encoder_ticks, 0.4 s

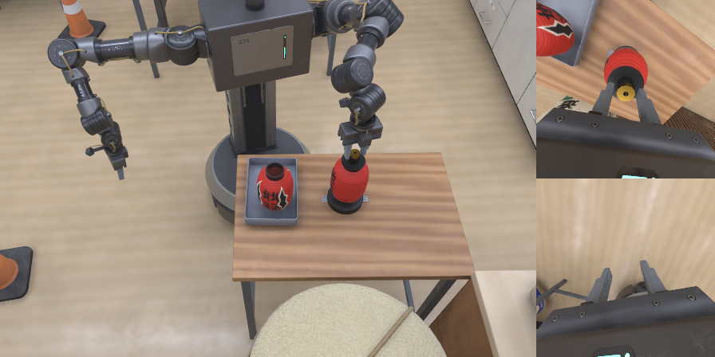R joints 79 105 -128 117 -42 -25 -11, 162 -607 609, 3 -14 -99, -97 -25 0, 50. L joints 127 5 -127 68 -74 46 146, 611 145 992, 0 0 -100, 2 100 0, 40. Torso joints 579. Base. Camera 1347 -316 2032, -56 15 -81, 28 96 -1
2942,3238,594,3381,1570,1758,1926,50,3489,2103,601,2817,1202,2573,3710,40,579,0,0,2048

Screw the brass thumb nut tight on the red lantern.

2942,3239,595,3381,1569,1758,1926,50,3489,2104,601,2819,1203,2573,3711,0,579,0,0,2048
